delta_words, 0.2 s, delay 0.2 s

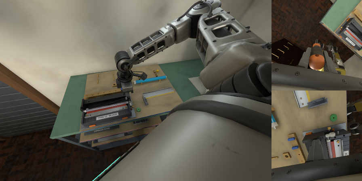R -47 409 303, 0 100 0, 24 0 -97, 0. L -378 128 7, 0 100 0, 79 0 61, 33. Base. Head -38 51. Camera 498, 0 78 63, 100 0 0

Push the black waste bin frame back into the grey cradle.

R right 31 up 2 near 18 open 1 L right 0 close 33 B500500500
